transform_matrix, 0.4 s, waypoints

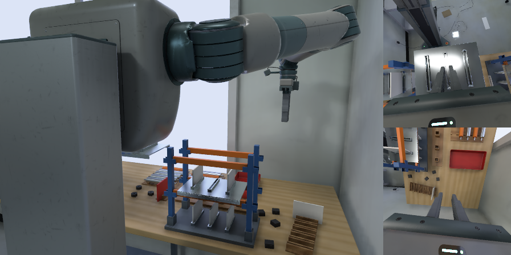R 719 -364 1194, -2 1 -100, 100 -7 -2, 29. L 419 193 1113, -42 0 -91, -1 100 1, 14. Base. Camera -447 -387 1342, 92 36 -17, 36 -93 0
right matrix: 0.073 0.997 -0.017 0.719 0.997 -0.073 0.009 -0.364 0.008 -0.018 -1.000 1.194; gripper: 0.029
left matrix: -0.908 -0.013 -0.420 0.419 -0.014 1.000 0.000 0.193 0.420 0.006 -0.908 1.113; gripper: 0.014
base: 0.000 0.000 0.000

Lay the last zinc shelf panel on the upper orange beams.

right matrix: 0.073 0.997 -0.010 0.726 0.997 -0.073 0.001 -0.379 0.001 -0.010 -1.000 1.189
left matrix: -0.907 -0.002 -0.422 0.420 -0.003 1.000 0.002 0.070 0.421 0.003 -0.907 1.196; gripper: 0.000
